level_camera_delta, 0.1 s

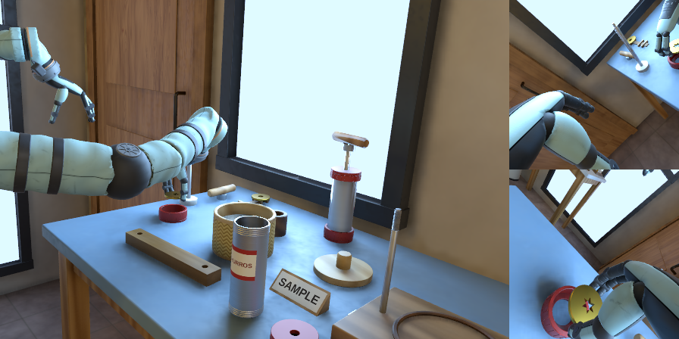R -172 322 1008, 0 100 0, -69 1 72, 50, tips 13 8 105, 18 70 105, 3 70 106. L -455 170 1099, 0 100 0, -72 0 -69, 81, tips 13 10 103, 18 -89 104, 3 -90 105. Base. Camera 387, 2 24 97, 100 -7 0

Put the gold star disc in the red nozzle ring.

R503502500500500500485t500508500i500495500m500498500 L504501501500500500500 B489507500
